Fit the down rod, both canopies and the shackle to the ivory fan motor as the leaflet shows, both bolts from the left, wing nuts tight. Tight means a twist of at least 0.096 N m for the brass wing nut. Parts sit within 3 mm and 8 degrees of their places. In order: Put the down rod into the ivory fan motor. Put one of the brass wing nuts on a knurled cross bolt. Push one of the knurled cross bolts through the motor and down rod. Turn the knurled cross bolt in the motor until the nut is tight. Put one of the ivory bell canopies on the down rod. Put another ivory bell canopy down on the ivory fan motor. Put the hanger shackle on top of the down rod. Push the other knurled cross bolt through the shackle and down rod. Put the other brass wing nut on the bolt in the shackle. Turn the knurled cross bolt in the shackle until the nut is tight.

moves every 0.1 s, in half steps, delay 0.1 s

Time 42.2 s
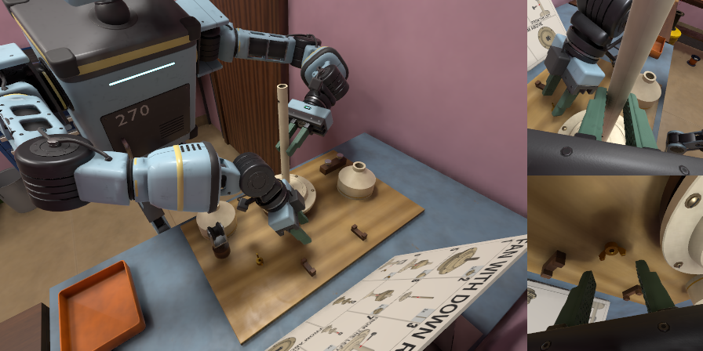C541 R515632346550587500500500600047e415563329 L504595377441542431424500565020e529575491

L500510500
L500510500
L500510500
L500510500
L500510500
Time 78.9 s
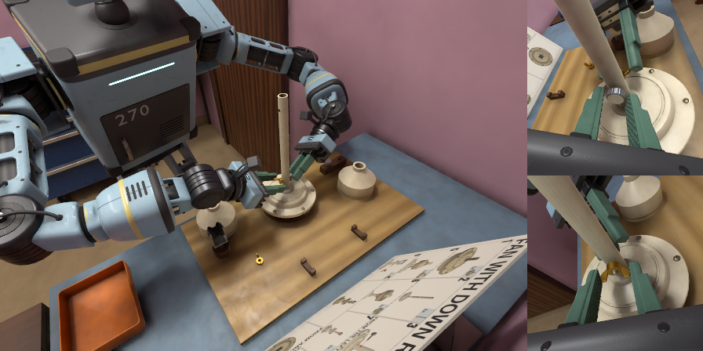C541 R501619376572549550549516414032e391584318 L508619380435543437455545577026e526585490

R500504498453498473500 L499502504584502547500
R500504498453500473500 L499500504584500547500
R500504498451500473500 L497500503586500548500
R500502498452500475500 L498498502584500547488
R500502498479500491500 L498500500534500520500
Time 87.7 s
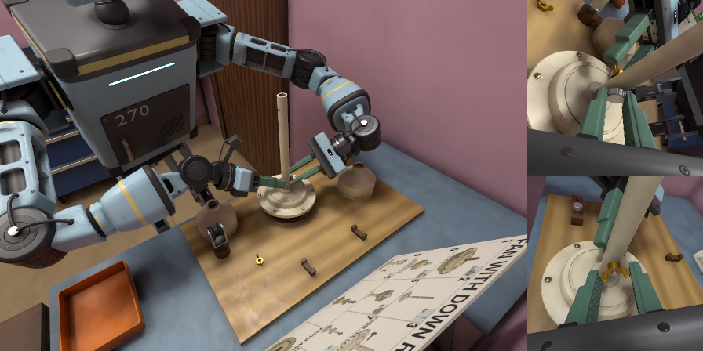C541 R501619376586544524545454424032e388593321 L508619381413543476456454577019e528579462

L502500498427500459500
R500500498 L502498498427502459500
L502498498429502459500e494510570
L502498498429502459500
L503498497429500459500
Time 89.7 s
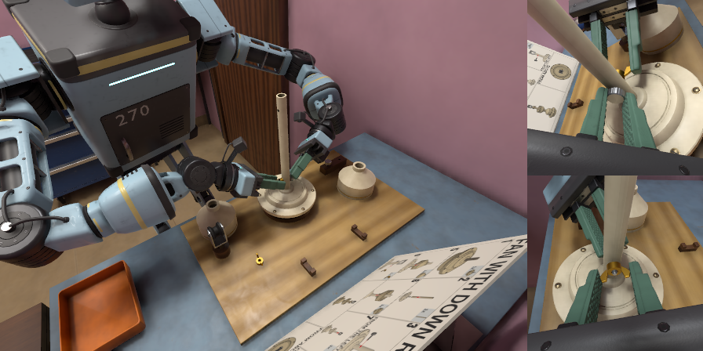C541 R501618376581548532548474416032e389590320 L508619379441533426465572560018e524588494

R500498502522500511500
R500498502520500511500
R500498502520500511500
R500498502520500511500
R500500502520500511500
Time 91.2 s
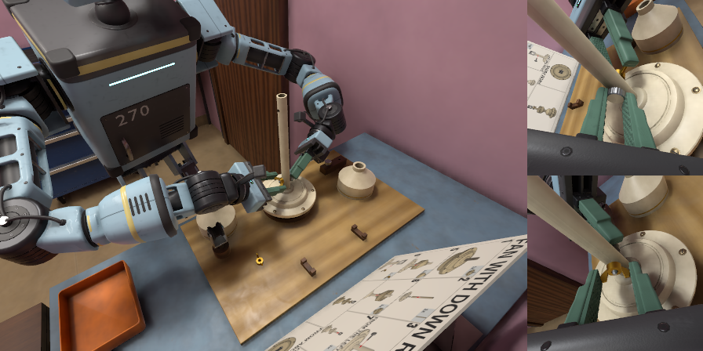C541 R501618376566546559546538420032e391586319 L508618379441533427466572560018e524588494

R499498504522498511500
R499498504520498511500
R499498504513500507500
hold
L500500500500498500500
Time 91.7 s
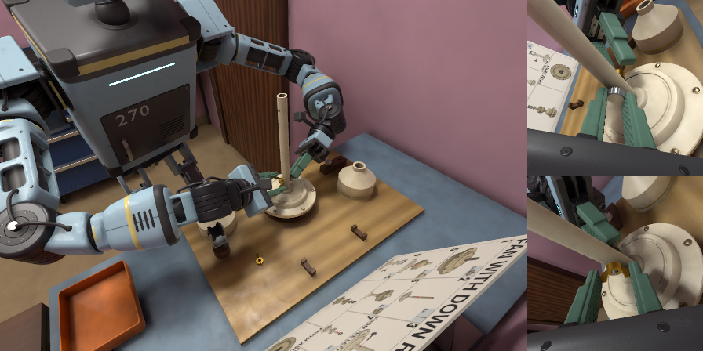C541 R501618376562542566541554427032e392591321 L508618379441533426466572560018e524588494

hold
hold
L500500500500498500514
L500500500500498500507
L500500500500500500500
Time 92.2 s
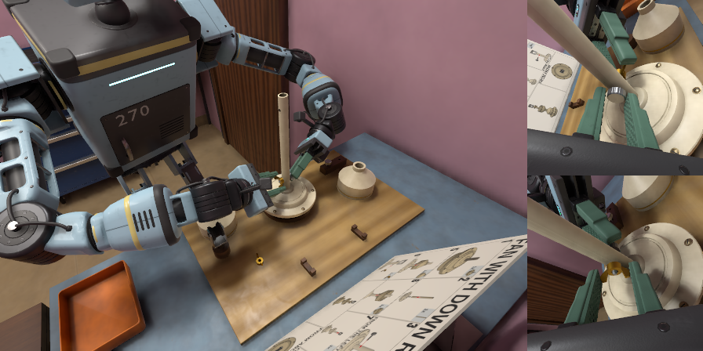C541 R501618376562542566542554427033e392591321 L508618379442533426465572560030e524588494

L500502500
R500500502497498497500 L500500500504500501500
R500500502480498487500 L500502502527500516500
R500502500462498477500 L499502504555500531500e520464464
R502500500453498473500e502448480 L499504504567500538500
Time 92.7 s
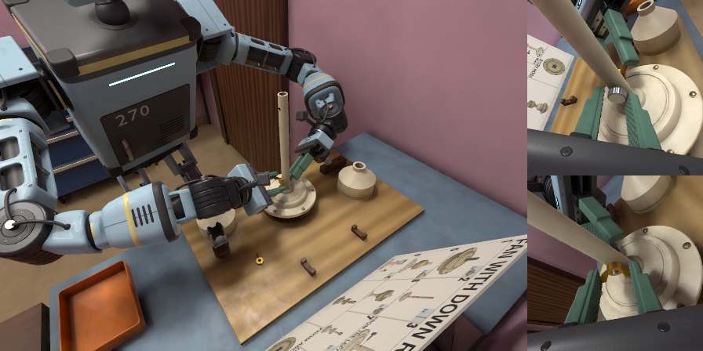C541 R501618376565545562544544422032e391590320 L508619379439538431460561569025e525587493

R502500498451498471500 L499502504567500538500
R500502498455498473500 L497504503563500537500
R500502500457498474500 L500500502560500534500
R502502500457498474500e488538508 L500500502560500534500
R502500498455498473500 L498500502563500537500
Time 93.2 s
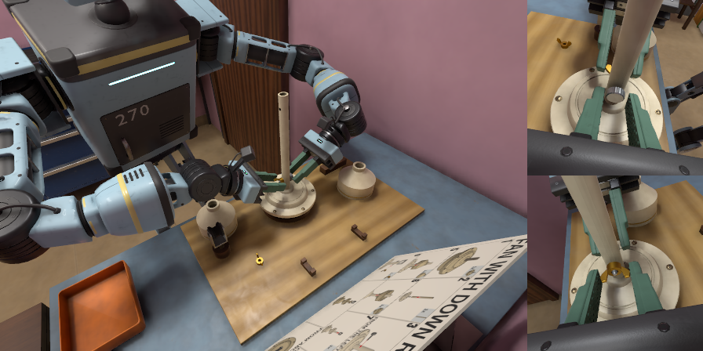C541 R501618376576549542550496414032e392580317 L508619380424549458450496586025e529580478

R502500498453500473500 L498500502567500540500
R502500498451500473500 L498498502567500540474e493494423
R502500498464500480500 L498498502533500518500
R502500498484500490500 L500500500478500487500
L500500500442500466500
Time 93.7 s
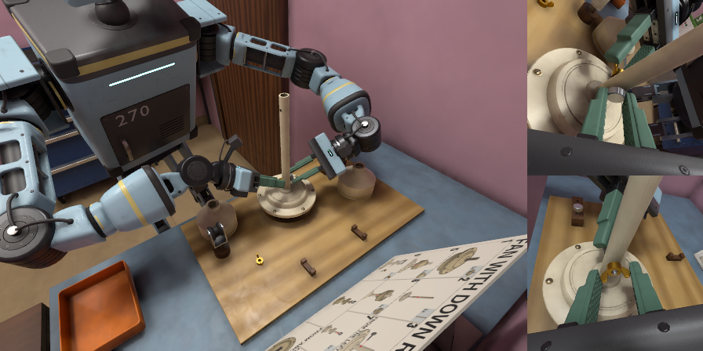C541 R501618376586544524545454423032e388593321 L508619381412542478457448574018e528579462

L500500498431502460500
R502500498500500500500 L500500498431502460500
L501500496429502459500
L501498496429502459500
L500498498429502459500e488516563
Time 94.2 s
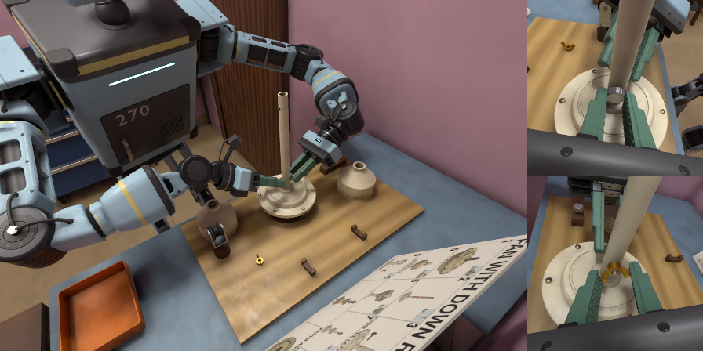C541 R501618376587544524545454424032e388593321 L508619380429548449450517585019e528581480

L502498498431502460500
L502498498433502460500
L502498498449500470500
L502498500474500486500
hold
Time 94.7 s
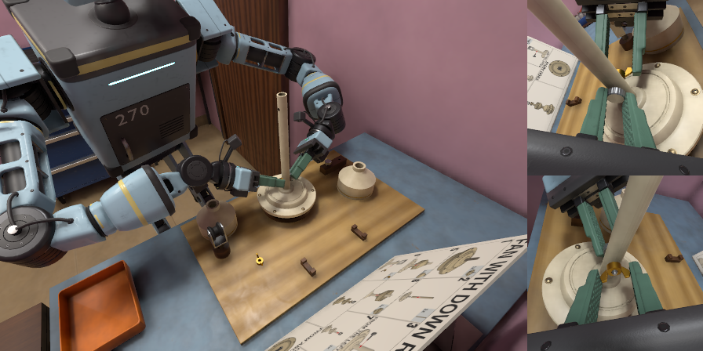C541 R501618376587544524545454424032e388593321 L508619380442534426464571560018e524587494

hold
L500500500500502498514
L500500500500502500507
L500500500500500500500
hold
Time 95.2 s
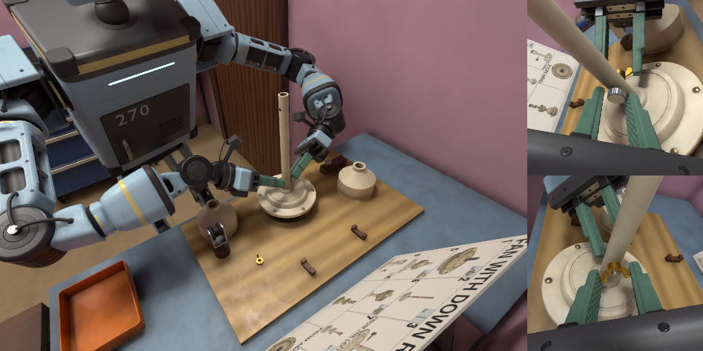C541 R501618376586544524545454424032e388593321 L509619379442533426465572560025e524588495

hold
L500502502522502513500
R500500498500502500500 L500502502556502533500
R500502498 L500500502578500544500
L499502504586500548500e523464427
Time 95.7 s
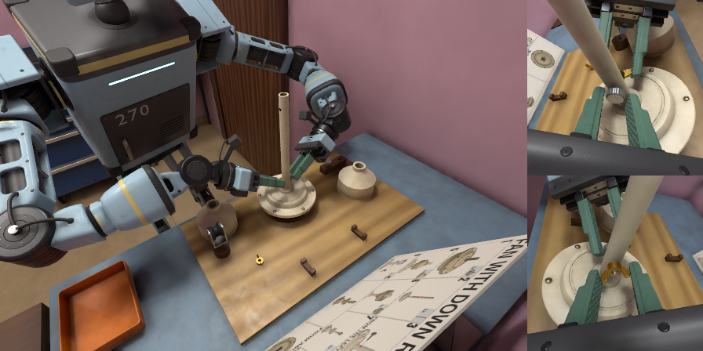C541 R501618376587544524545454423032e388593321 L508619380436542436456548576025e526585491

L499502504588500548500
L499500504585500550500
L497498503585500550500
L497498503586500548474
L498498502546500525500
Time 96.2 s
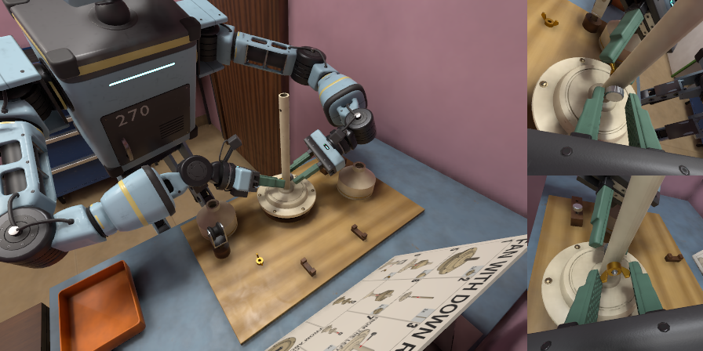C541 R501618376587544524545454423032e388594321 L508619381414544473454459579025e529579469

L500502500486500491500e505490515
L500502500444502467500
L500500498431502460500
L500500498429502459500
L500498498427502459500
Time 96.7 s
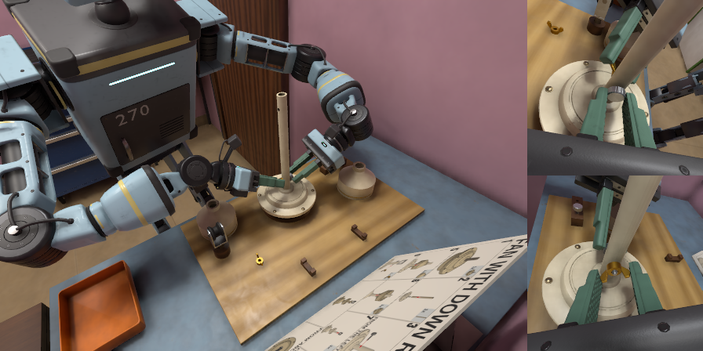C541 R501618376587544524545454423032e388593321 L508619381422549462450486585019e529578472

L500498498427502459500
L503498497427502459500
L503498497429502459500
L502496498429502459500
L502496498447500470500e484520535
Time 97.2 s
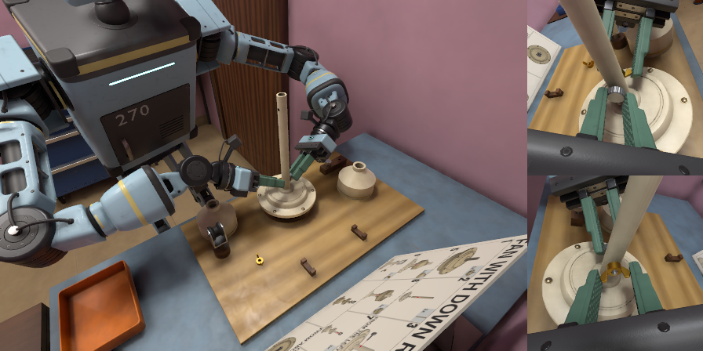C541 R501618376587544524545454423032e388594321 L508619380438540432459557571019e526584490

L502498498475500484500
hold
hold
R500500500511500507500
R500500500523500515500
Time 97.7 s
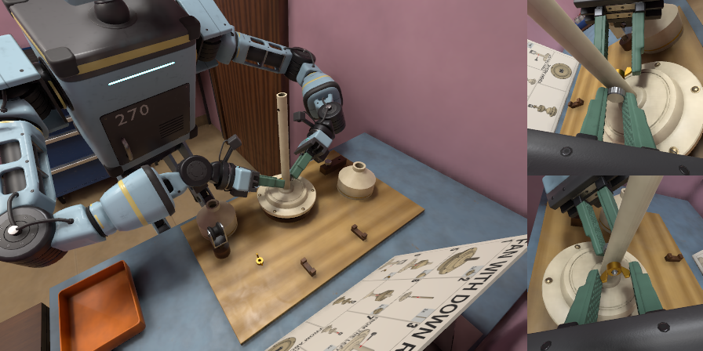C541 R501618376587544524545455423032e388594321 L509619380442534426466572560018e524587494

R500500502529500517500
R500500502527500516500
R498500502529500517500
R498500502529500517500e508468490
R497500503529500517500
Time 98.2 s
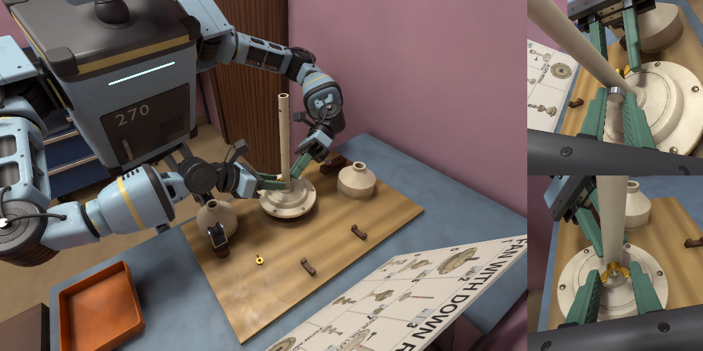C541 R501618376579549536549483415032e390588319 L509619380442534426466572560018e524587494

R497500503527500516500
R497500503522500513500
R497500503514500509500
R498500502511500507500
R500500500498500498500 L500500500500500500500
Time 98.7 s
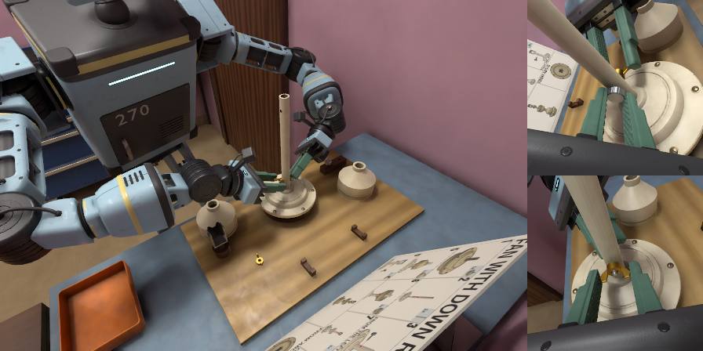C541 R501618376574550545550505413032e391582317 L509619380442534426466572560018e524587494

hold
hold
hold
hold
R500500500505498505500
R500500502514498509500
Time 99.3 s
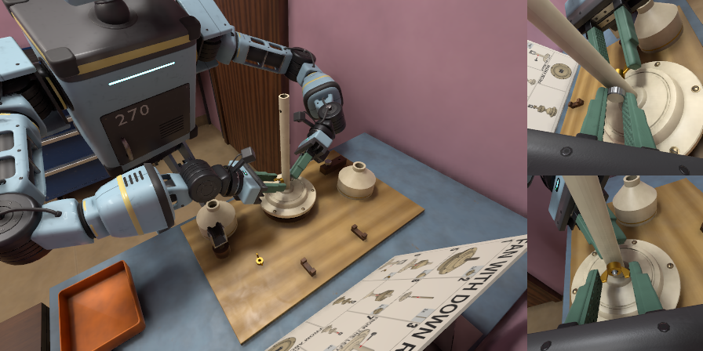C541 R501618376575549545550503413032e391582317 L509619380442534426466572560018e524587494

R499500504520498513500
R499500504522498513500
R499500504522500513500
R499500504522500513500
R499500504516500510500
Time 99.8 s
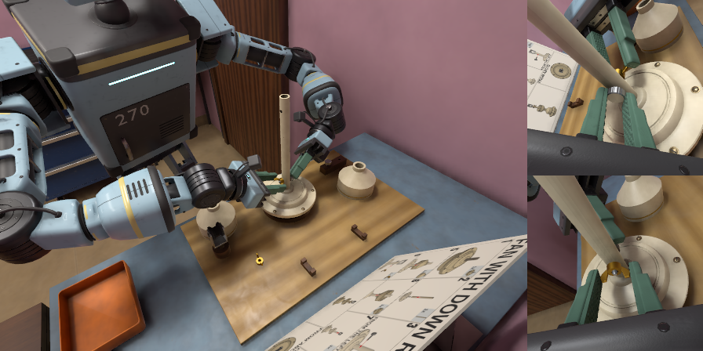C541 R501618376569549553549522416032e392582318 L509619380442534426466572560018e524587494

R499500504511500507500
R499500504509498504500
R497500503509498504500
R497500503509500504500
R497500503509500506500
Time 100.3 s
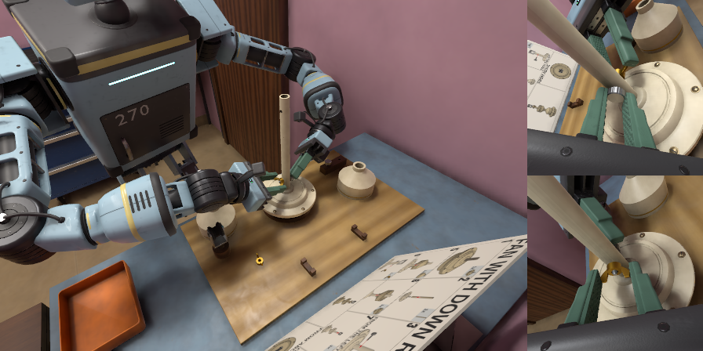C541 R501618376567547558548532418032e392585319 L509619380441534426466572560018e524587494

R497500503509500506500
R499500504507500506500
R499500504509500506500
R500500500498500498500 L500500500500500500500
hold
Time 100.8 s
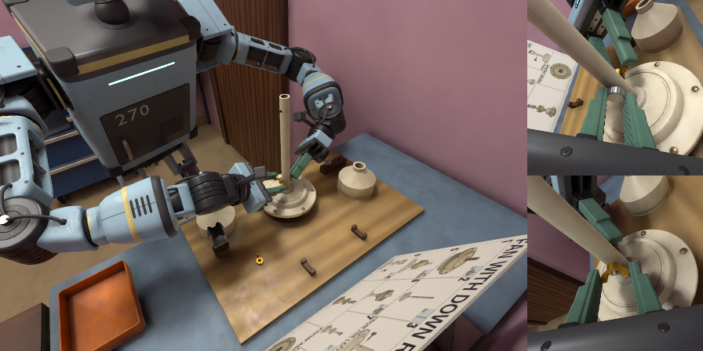C541 R501618376565546560546539420032e392586319 L509619380441534426466572560018e524587494

hold
hold
hold
R500500500498500500515
R500500500498500500512
hold
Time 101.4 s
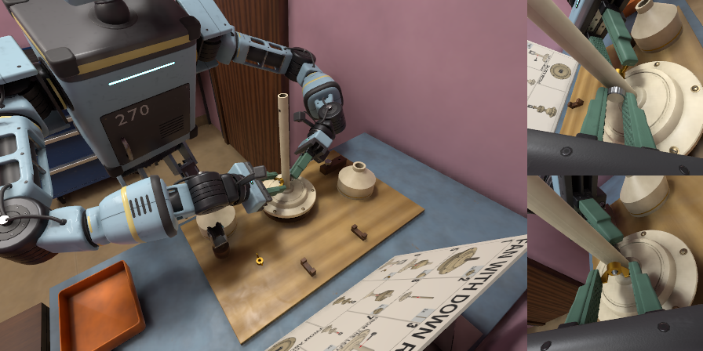C541 R501618376566546559547537420033e391586319 L509619380441534426466572560018e524587494

hold
R500500500492500498500
R500500498481500494500
R500500498467500491500
R500502498456500488500e519432488
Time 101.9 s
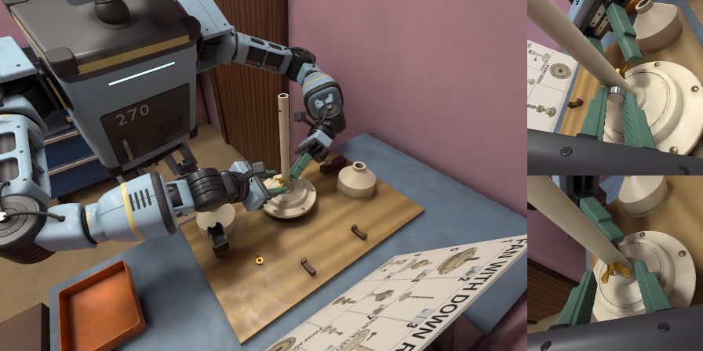C541 R501618376567549556547530417044e392583318 L509619380441534427466572561018e524587494

R500502500447498488500
R500502500445498488500
R500502498447500488500
R501500496447502482500
R503498497448504476500
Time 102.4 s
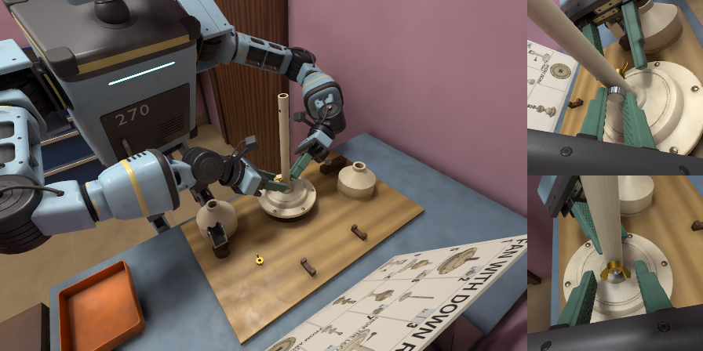C541 R501619376573561531549485414044e397573317 L509619380441534426466572560018e524587494

R503498497456502476500e506528512
R503498497464500480500
R502500498474500486500
R500502500486500491460
R500500500493500494460
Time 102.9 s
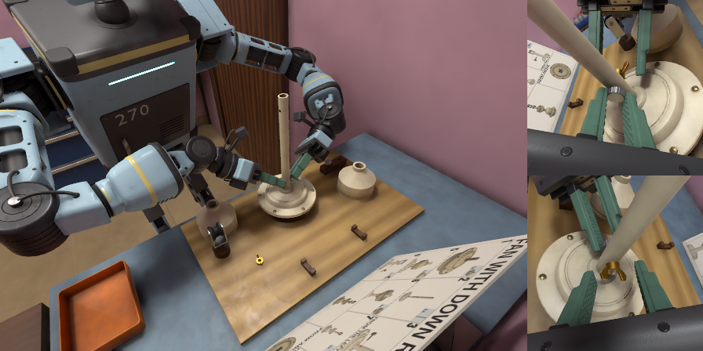C541 R501619375584554508542447426044e398580320 L509619380441534426466572560018e524587494

R500500500496500499460
R500500500500500500472
hold
hold
hold
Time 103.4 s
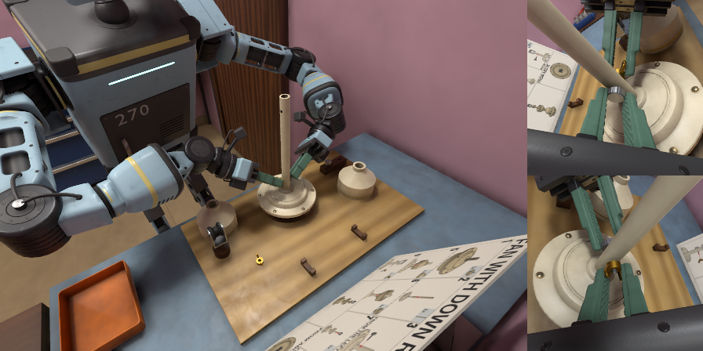C541 R501619375585552506540443428015e397581320 L509619380442534426466572560018e524587494

hold
R502500500512500509500
R502500500525500516500
R500500500531500517500e500474492
R500500500531500517500
R500500500531500517500
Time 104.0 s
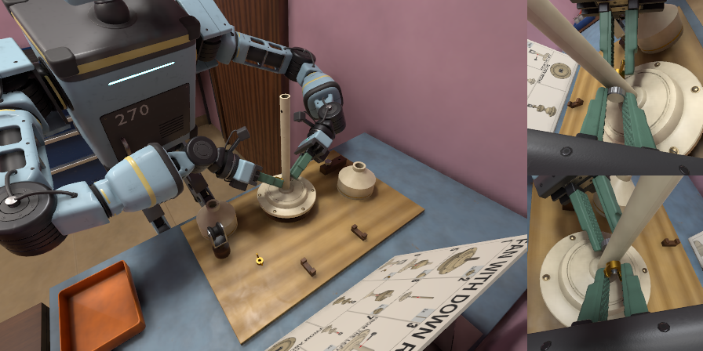C541 R501619376581558514545456422015e397578319 L509619380442534426466572560018e524587494

R500500502531502517500
R500500502531502517500
R500502502533500518500e503474495
R500502502533500518500
R500502502533500518500
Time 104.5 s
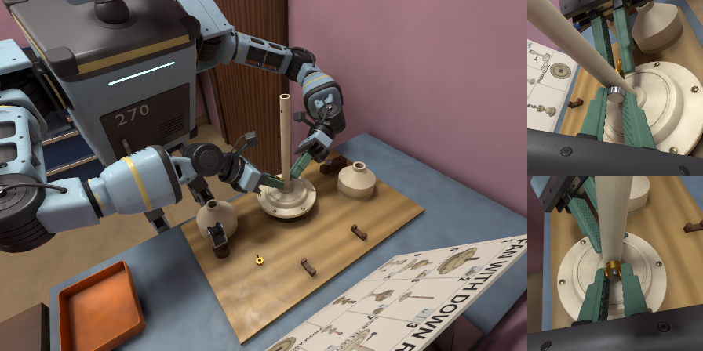C541 R501619376572563530549485414015e397572318 L509619380442534426466572560018e524587494

R500500502531500517500
R500500502531502517500
R500500500495500497500e500502500 L500500500500500500500
hold
hold
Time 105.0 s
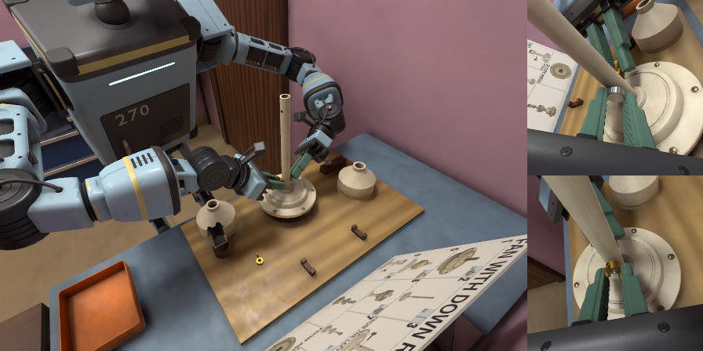C541 R501619376566563540549504413015e398570317 L509619380442534426466572560018e524587494

hold
hold
R500502500498500500528 L500500500500500500515
hold
hold
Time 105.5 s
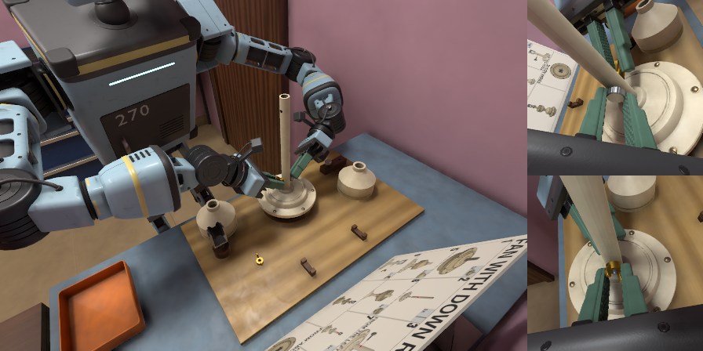C541 R501619376567563538550500413015e398570317 L508619380442534426466572560027e524587494

hold
hold
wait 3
R498498500 L502500500
R493492496 L506496508
R486484491500500500504 L518492512502498502506
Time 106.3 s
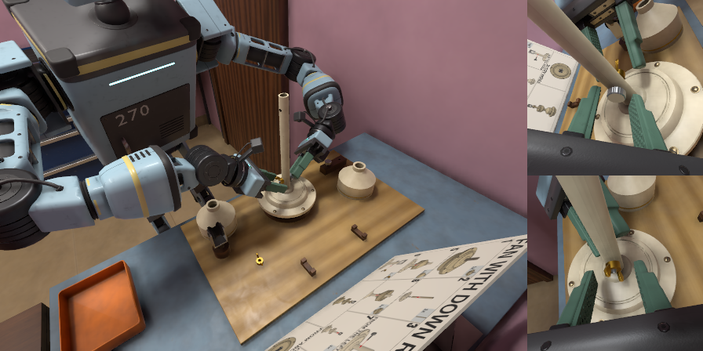C541 R500619376567563538550499413043e398570317 L509619380442534426466572560033e524587494

R475474482502498500500 L540488515504490511500
R461464473502496498505 L564486514509482523514
R443460461505490495500 L592482508514470536500
R422464454508484492506 L612480505516460549500
R398476452509482488500 L624482512517456559500
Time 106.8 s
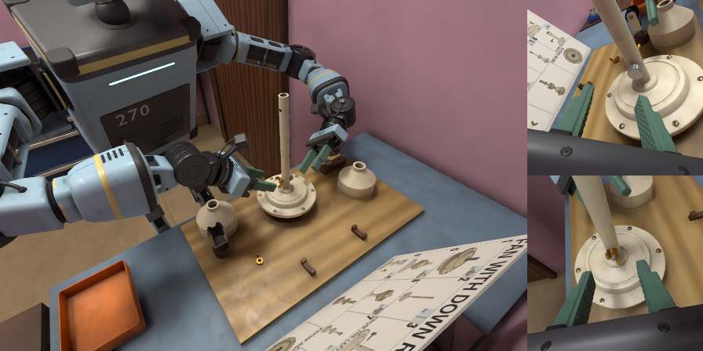C541 R492611370567562542553500415048e387566312 L522615383447530421447561559047e524585497

R383494457509480486500 L622486521514456565500
R380514467511480488500 L611492533510458564500e500494510
R394524478511482488500 L590502539508466557506
R422526491506486491500 L558506535505476542500
R453522498503490495500 L527510525502484527500
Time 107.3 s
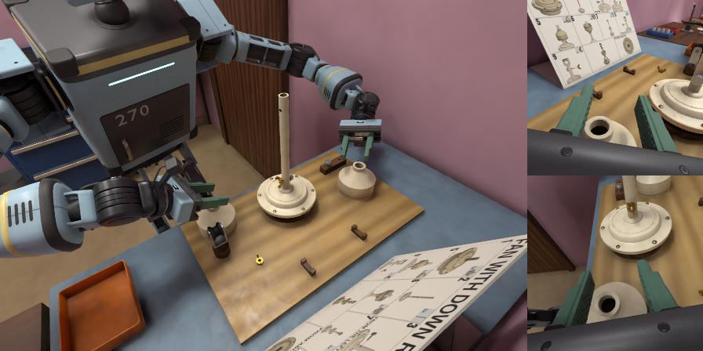C541 R463611360565550557566500425050e353574308 L552612390466516407407512536048e524584499

R479512501 L510508512501492515497
hold
hold
hold
hold
L500500500
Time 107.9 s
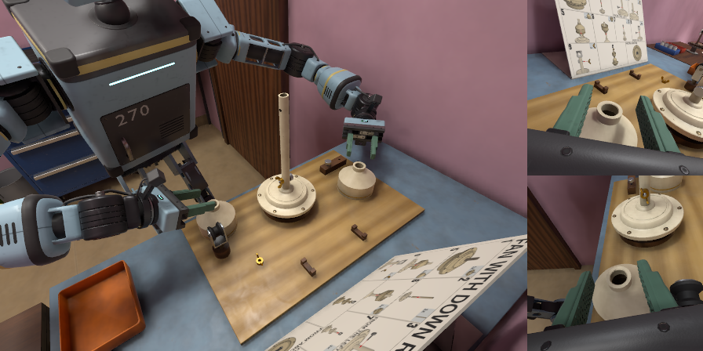C541 R457614360564548561569500428050e347577309 L556614393471513405404499529050e523585501

hold
L500500498
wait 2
R503506503 L499508496
R509514506 L498514489
R514524511502500500500 L495522485
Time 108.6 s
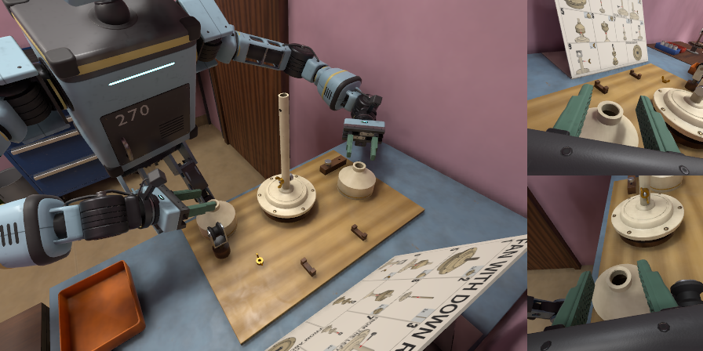C541 R457614360564547561569500428050e347577309 L556615392471513405404499529050e523585500

R515528514e520512502 L496526483500500498500
R512524511e518508502 L495524485
R509516506e512506501 L497516487
R503510503e506506501 L497510493
Re502502500
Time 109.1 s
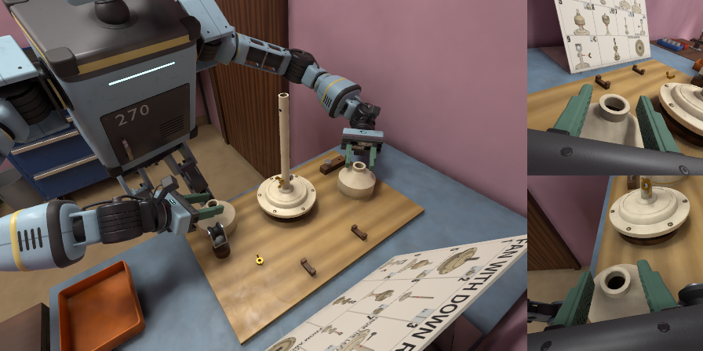C541 R460620363564547561569500428050e352580310 L555620388471513405404500529050e523589496

R500500502
R500500502500498500460 L500502500500500500460
R500500500500498500460 L500500500500500500460
R500500500500500500460 L500500500500500500460
R500500500500500500468 L500500500500500500468
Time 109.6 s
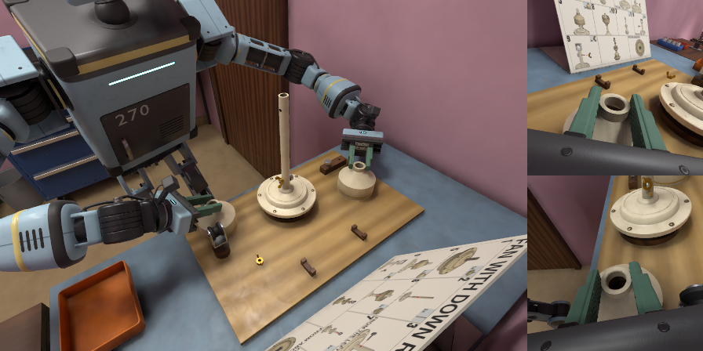C541 R460620363563547562570500428032e352581310 L555620388471513405404500529032e523589496

hold
hold
R500492500
R500482500
R506462501500502500500
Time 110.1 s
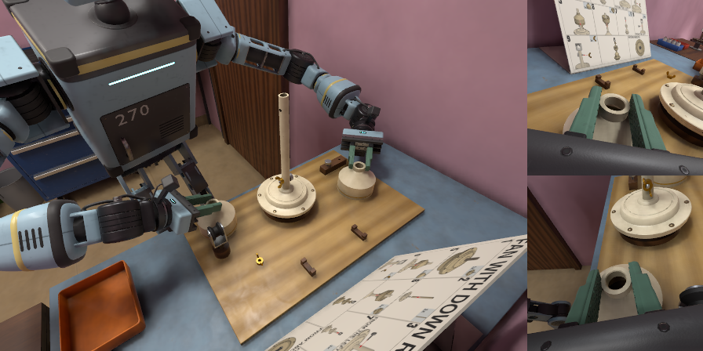C541 R460619363563547562570500428032e352580310 L555620388471513405404500529032e523589496

R510440502500504500500
R518416504500508500500
R524400503500510500500e518436486
R528390504500510500500e522426486
R528386502500510500500
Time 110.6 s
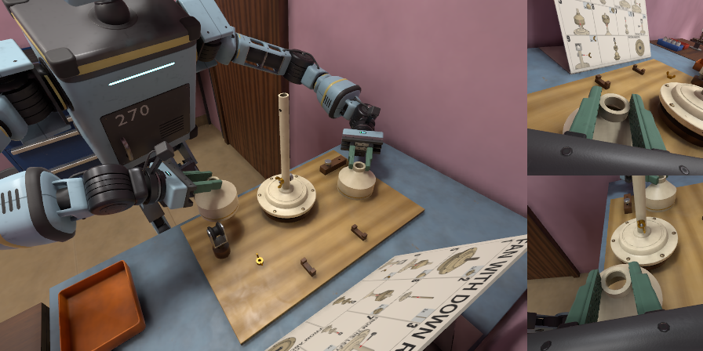C541 R465599363567547557565500424032e354570307 L555620388471513405404500529032e523589496

R529384500500512498500
R527386498500512498500
R527386500500512500500
R529384500500512500500e527428506
R528382502500512500500e528424510
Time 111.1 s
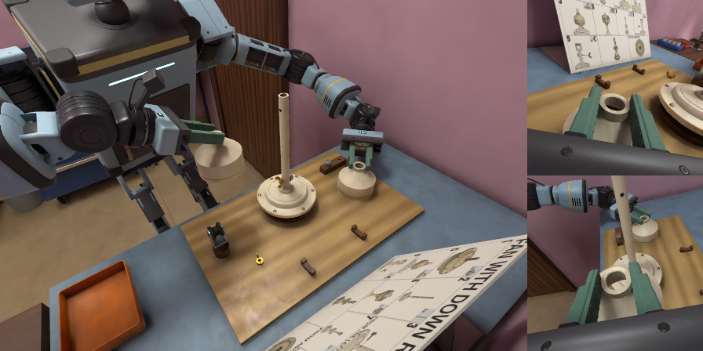C541 R472568364573547550556500417032e361552306 L555620388471513405404500529032e523589496

R528384502500512498500e526428512
R530392503500512498500 L500500500
R528402502500512498500
R524426503500508500500
R518454504500506500500
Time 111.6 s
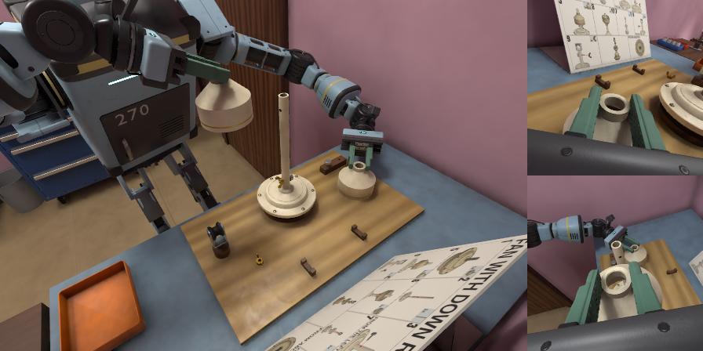C541 R480540364578547542547500412032e368534309 L555620388471513405404500529032e523589496

R510478502
hold
hold
hold
R513502507
R531502517
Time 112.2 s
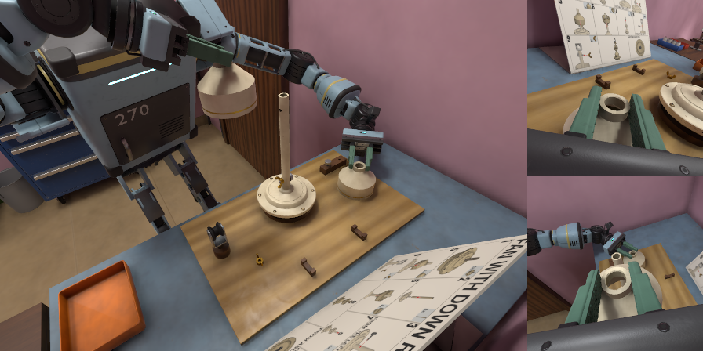C541 R481535365579547541546500411032e371530311 L555620388471513405404500529032e523589496

R554502533
R572500543
R581502549e578480534
R577508548e576482537
R563520539e563496531
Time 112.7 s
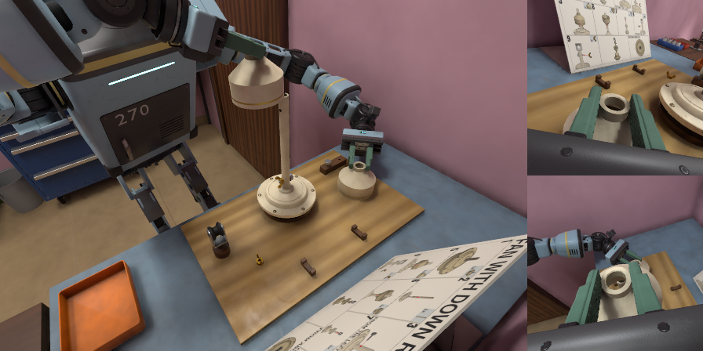C541 R496536374578547541546500411032e386527316 L555620388471513405404500529032e523589496

R544534524e543504520
R522552511
R505562503
R500568500
R500564500
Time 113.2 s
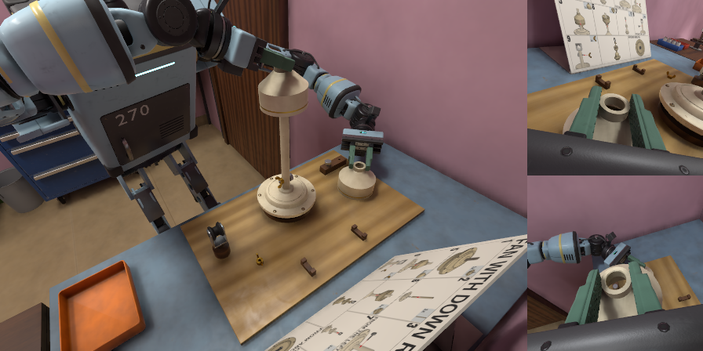C541 R507547380579547541546500411032e396529320 L555620388471513405404500529032e523589496

R500550500
R498534500
R498516500
hold
hold
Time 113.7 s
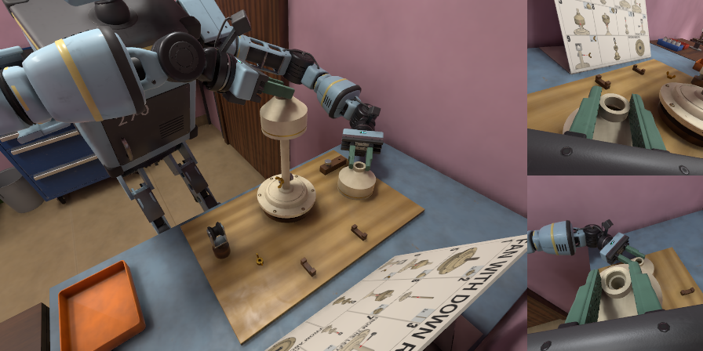C541 R506558380579546541546500411032e396533319 L555620388471513405404500529032e523589496

hold
R500504500
R500510500
R500512500
R502510500
R500508498
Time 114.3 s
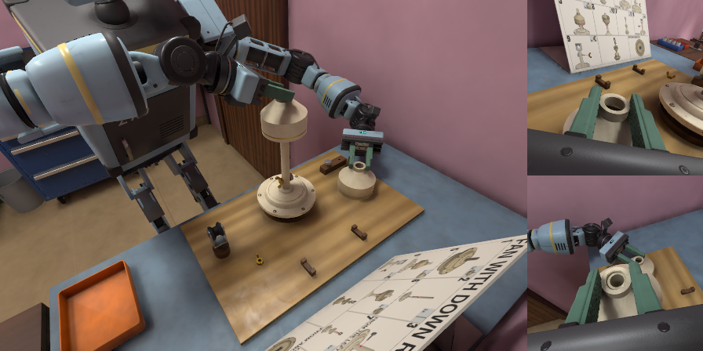C541 R507560380579547541546500411032e396534319 L555620388471513405404500529032e523589496

R500506498
R500506500
R500506500
R500506500
R500508500
